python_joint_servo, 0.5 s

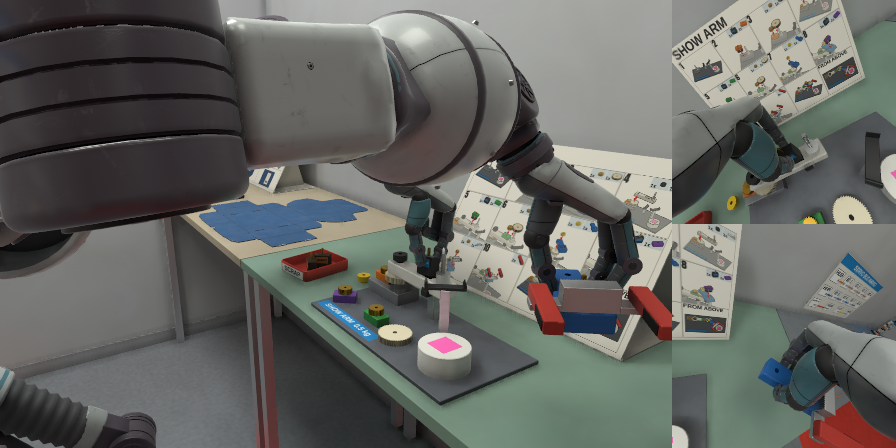R joints -21 115 59 110 67 -71 72, 773 -406 196, 0 0 -100, 91 -41 0, 29, tips 22 33 153, 29 83 154, 6 83 154. L joints 151 20 -118 108 74 -69 109, 741 -58 118, -7 -10 -99, -96 -26 9, 4, tips 23 -41 153, 25 -76 155, 9 -56 79. Torso joints 285. Base. Camera 332 -915 458, 25 93 -28, 96 -26 -2
right.servo_j([-0.359, 2.002, 1.028, 1.911, 1.176, -1.241, 1.252])
right.gripper.move(0.029)
right.move_thumb(0.022, 0.033, 0.153)
right.move_index(0.029, 0.083, 0.154)
right.move_middle(0.006, 0.083, 0.154)
left.servo_j([2.634, 0.354, -2.053, 1.884, 1.286, -1.198, 1.896])
left.gripper.move(0.004)
left.move_thumb(0.023, -0.041, 0.153)
left.move_index(0.025, -0.076, 0.155)
left.move_middle(0.009, -0.056, 0.079)
torso.move(0.285)
base.move(0.000, 0.000, 0.000)

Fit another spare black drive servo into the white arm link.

right.servo_j([-0.359, 2.005, 1.027, 1.912, 1.175, -1.244, 1.252])
right.gripper.move(0.015)
right.move_thumb(0.024, 0.071, 0.139)
right.move_index(0.029, 0.058, 0.145)
right.move_middle(0.006, 0.068, 0.148)
left.servo_j([2.619, 0.292, -2.065, 1.920, 1.156, -1.310, 1.995])
left.gripper.move(0.000)
left.move_thumb(0.024, -0.056, 0.148)
left.move_index(0.027, -0.061, 0.150)
torso.move(0.286)
